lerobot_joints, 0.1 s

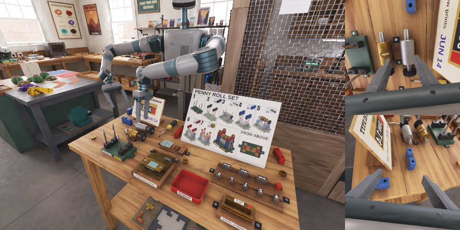R joints 63 78 -92 117 -64 32 -61, 482 -285 100, 22 71 -67, 95 -30 0, 104. L joints 87 15 -104 106 -110 76 7, 571 -12 98, 21 -2 -98, -98 -3 -21, 58. Torso joints 815. Base. Camera 1173 557 538, -76 -46 -46, -51 86 -1
{"right_j1.pos": 62.6, "right_j2.pos": 78.2, "right_j3.pos": -91.7, "right_j4.pos": 117.2, "right_j5.pos": -64.3, "right_j6.pos": 31.6, "right_j7.pos": -61.3, "right_grip.pos": 81, "left_j1.pos": 86.6, "left_j2.pos": 15.3, "left_j3.pos": -104.4, "left_j4.pos": 105.7, "left_j5.pos": -110.1, "left_j6.pos": 75.7, "left_j7.pos": 6.7, "left_grip.pos": 45, "t1.pos": 814.6, "forward.pos": 0.0, "left.pos": 0.0, "turn_left.pos": 0.0}

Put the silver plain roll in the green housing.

{"right_j1.pos": 57.8, "right_j2.pos": 80.0, "right_j3.pos": -90.6, "right_j4.pos": 117.9, "right_j5.pos": -57.0, "right_j6.pos": 37.8, "right_j7.pos": -78.0, "right_grip.pos": 81, "left_j1.pos": 86.5, "left_j2.pos": 14.2, "left_j3.pos": -105.1, "left_j4.pos": 105.4, "left_j5.pos": -110.3, "left_j6.pos": 76.3, "left_j7.pos": 5.8, "left_grip.pos": 45, "t1.pos": 814.6, "forward.pos": 0.0, "left.pos": 0.0, "turn_left.pos": 0.0}
